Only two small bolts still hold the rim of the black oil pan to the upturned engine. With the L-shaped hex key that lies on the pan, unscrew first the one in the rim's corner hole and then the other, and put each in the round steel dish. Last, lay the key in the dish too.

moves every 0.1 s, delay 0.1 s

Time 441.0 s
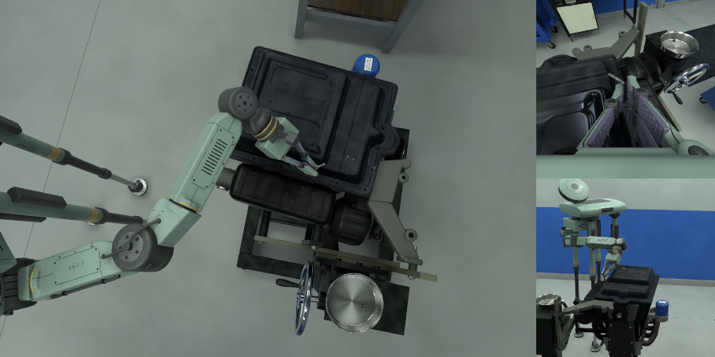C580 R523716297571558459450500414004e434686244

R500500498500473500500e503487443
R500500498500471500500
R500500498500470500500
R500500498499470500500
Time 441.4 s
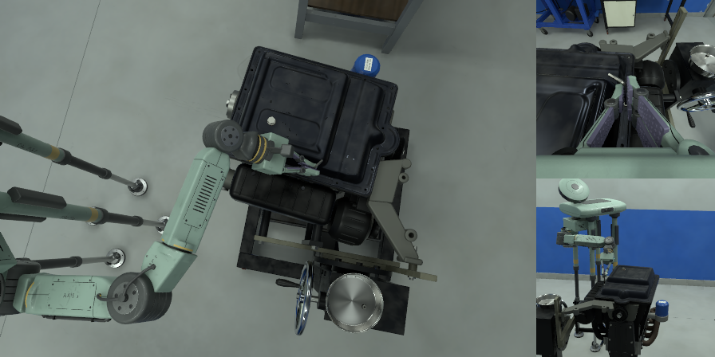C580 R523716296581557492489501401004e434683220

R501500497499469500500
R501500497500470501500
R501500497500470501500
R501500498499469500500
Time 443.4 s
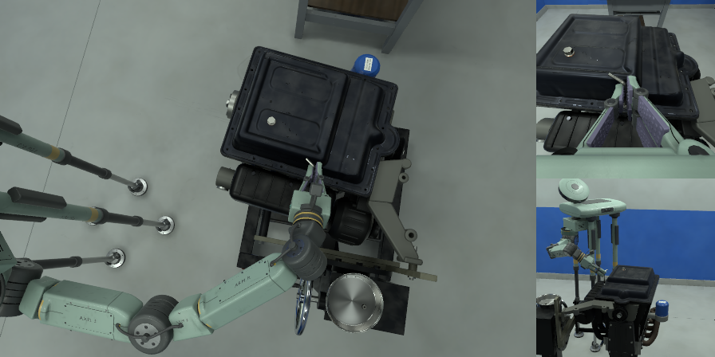C580 R525713293525558578595500470004e435705204

R496500502500533500500
R496500501500532500500
R497501502500531501500
R497501502500531501500e492460504
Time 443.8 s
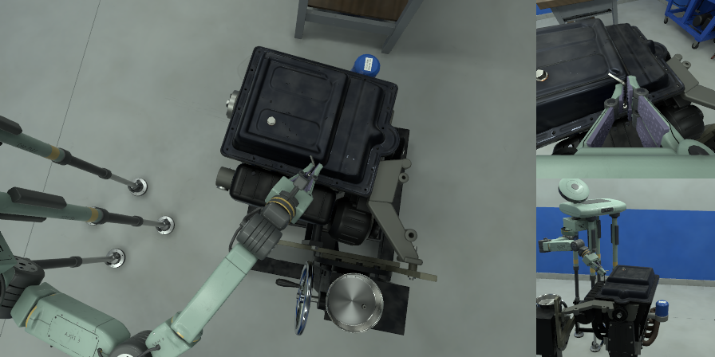C580 R524713294557558558571500430004e429691192

R497500502500531501500e500479514
R499500503500535500500e509496527
R501500504500545500500
R501499505500553500500
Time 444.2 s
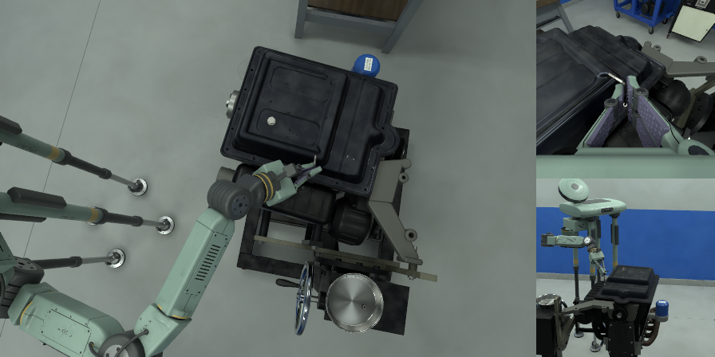C580 R523714295578559521526500403004e431685204

R500497504500554499500
R500498503500552499500
R500500503500544500500
R498501503499533500500
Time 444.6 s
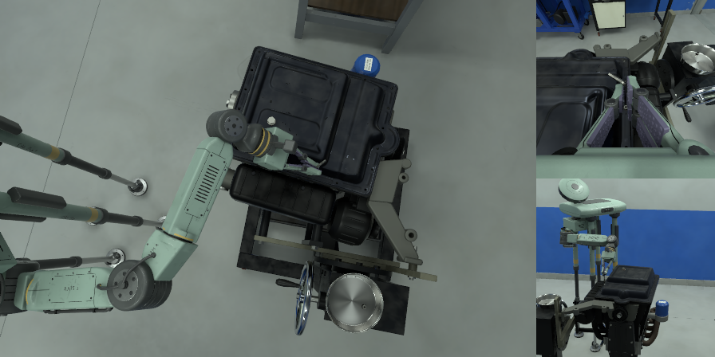C580 R524713297573558464456501410004e433684241

R498502501499520500500
R498502500500510501500
R499502499500504501500
hold
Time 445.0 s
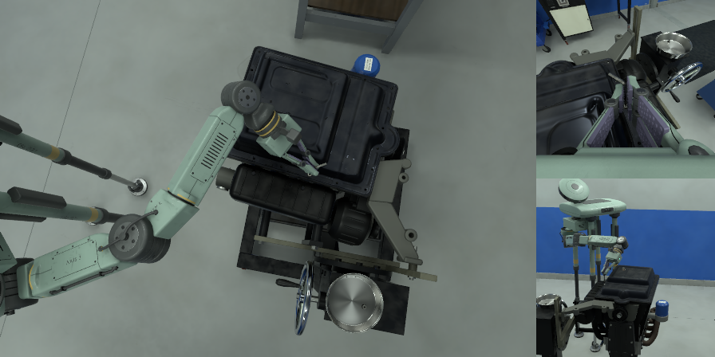C580 R524713297565557450439500421004e431687255

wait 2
R500500500
R500501500
R500503500
R500505500
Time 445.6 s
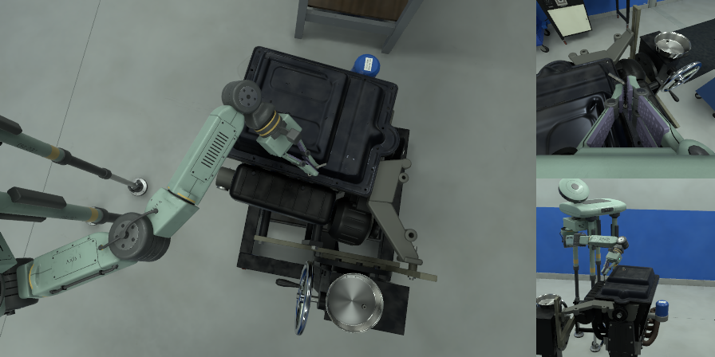C580 R524714297565558450439500421004e431687254

R500505500
R500504500
R500504500
R500504500
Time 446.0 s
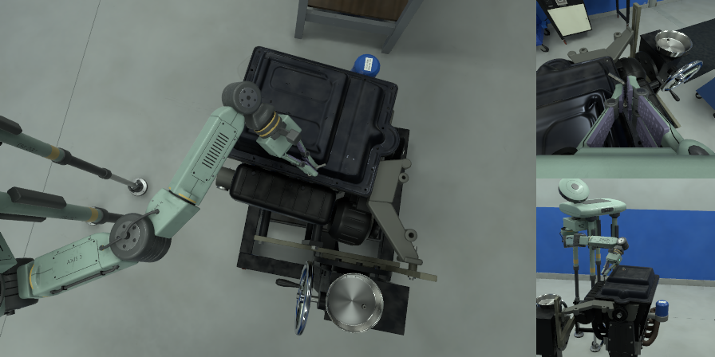C580 R523715297565557450439500421004e432688254

hold
hold
R500501499500496501500
R500500499501491501500
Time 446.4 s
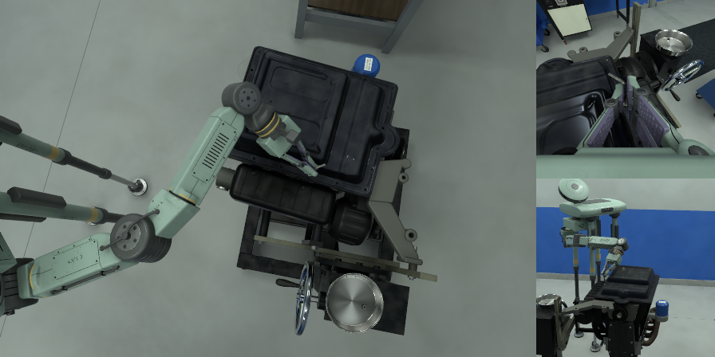C580 R523716297565557450440500420004e432687252

R500500498501484500500
R500500498500478500500
R500500498500473500500
R500500498500471500500e500490442
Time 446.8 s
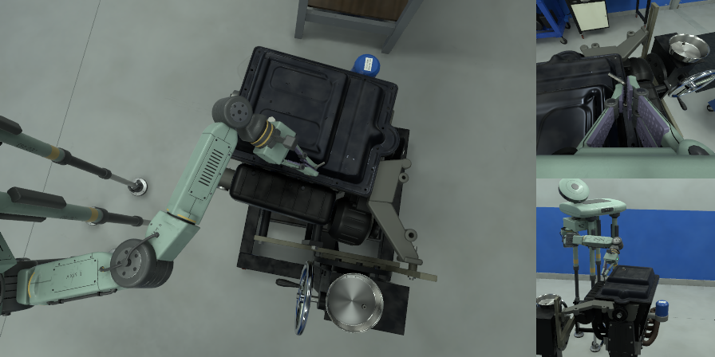C580 R523716296576558469462500407004e434684232

R500500498500469500500
R500500498499469500500
R500500498499469500500
R501500498500470500500
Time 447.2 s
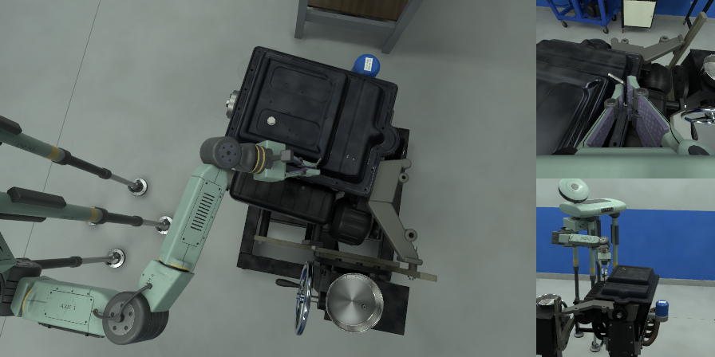C580 R523716295582558506507500400004e432683209

R501500498500470501500
R501500498500469500500
R501500498500469500500
R501500498500469500500
